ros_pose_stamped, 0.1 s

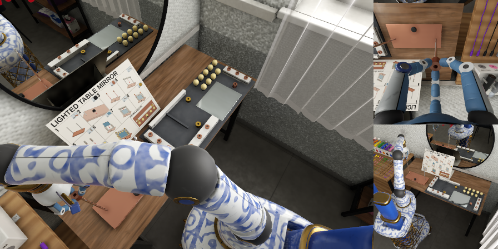R 538 135 298, -1 -1 -100, 68 74 -1, 18, tips 0 -17 146, 15 8 146, -15 8 146. Base. Camera 198 124 905, 20 -47 -86, -92 -40 0
pose: {position: {x: 0.5384, y: 0.1354, z: 0.2978}, orientation: {x: -0.362, y: -0.932, z: 0.005, w: 0.005}}
gripper: {position: 0.0181}
thumb: {thumb_x: 0.0000, thumb_y: -0.0167, thumb_z: 0.1459}
index: {index_x: 0.0153, index_y: 0.0082, index_z: 0.1457}
middle: {middle_x: -0.0151, middle_y: 0.0080, middle_z: 0.1456}
base: {forward: 0.0000, left: 0.0000, turn_left: 0.000}

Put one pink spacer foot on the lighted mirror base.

pose: {position: {x: 0.5396, y: 0.1341, z: 0.2936}, orientation: {x: -0.362, y: -0.932, z: -0.004, w: 0.022}}
gripper: {position: 0.0035}
thumb: {thumb_x: 0.0000, thumb_y: -0.0084, thumb_z: 0.1425}
index: {index_x: 0.0050, index_y: 0.0018, index_z: 0.1406}
middle: {middle_x: -0.0058, middle_y: 0.0013, middle_z: 0.1406}
